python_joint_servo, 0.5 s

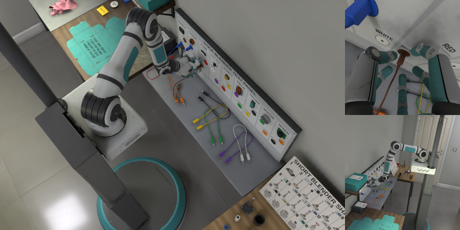R joints -24 71 102 37 -44 103, 650 145 161, 75 -13 -65, -36 -90 -24, 44, tips 0 -30 147, 38 -12 149, 17 24 146, -17 24 146, -28 -10 146. Torso joints 956. Base. Camera -69 -649 1692, 25 38 -89, 75 -66 -7
arm.servo_j([-0.414, 1.242, 1.775, 0.647, -0.769, 1.794])
arm.gripper.move(0.044)
arm.move_thumb(0.000, -0.030, 0.147)
arm.move_index(0.038, -0.012, 0.149)
arm.move_middle(0.017, 0.024, 0.146)
arm.move_ring(-0.017, 0.024, 0.146)
arm.move_little(-0.028, -0.010, 0.146)
torso.move(0.956)
base.move(0.000, 0.000, 0.000)

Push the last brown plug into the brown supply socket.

arm.servo_j([-0.466, 1.000, 2.064, 0.637, -0.797, 1.830])
arm.gripper.move(0.043)
arm.move_thumb(0.000, -0.029, 0.147)
arm.move_index(0.029, -0.010, 0.147)
arm.move_middle(0.018, 0.024, 0.146)
arm.move_ring(-0.018, 0.024, 0.146)
arm.move_little(-0.028, -0.009, 0.147)
